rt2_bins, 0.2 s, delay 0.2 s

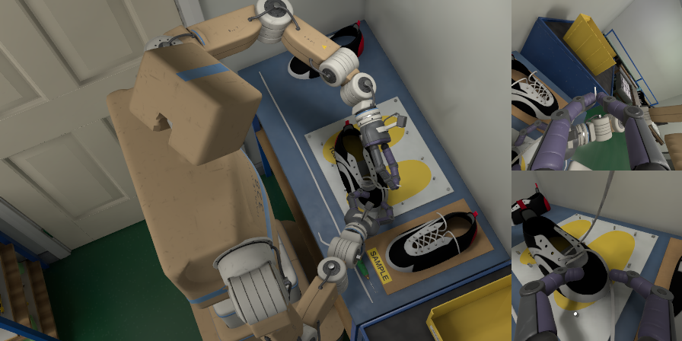R 407 -39 54, 68 57 -46, 59 -80 -12, 34, tips 0 -26 131, 0 25 131. L 405 -101 293, -7 -95 -30, -60 -20 77, 0, tips 0 7 147, 0 -9 148. Base. Camera 51 -580 1660, 5 43 -90, 92 -37 -12

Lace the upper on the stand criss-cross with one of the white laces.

0 103 116 133 107 168 93 204 128 128 128 128 127 128 130 163 131 132 134 130 255 128 128 128 128 128 128 128 128 128
